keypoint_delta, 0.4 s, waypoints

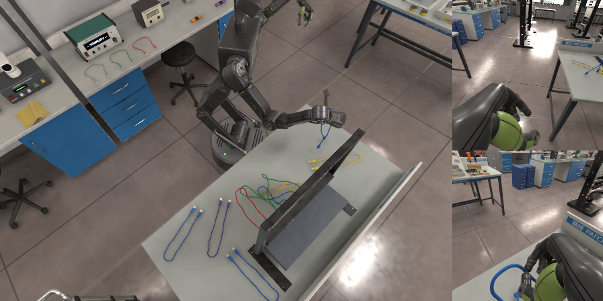R 485 1068 783, 10 85 51, 98 1 -21, 0, tips 18 35 106, 19 51 108, 6 44 67, -10 41 59, -22 41 54. L 433 1036 1511, -27 77 -58, -91 -1 42, 14, tips 15 -26 124, 15 -67 125, 6 -44 74, -10 -40 66, -21 -39 60. Base. Camera 1322, -5 87 49, 100 6 0

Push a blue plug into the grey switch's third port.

R393606533489512478498512476t500504498i501495497m500500500r500500500l501500500 L500500500497500502505500498t500501500i499500500m500500499r500500499l500500499 B500500500
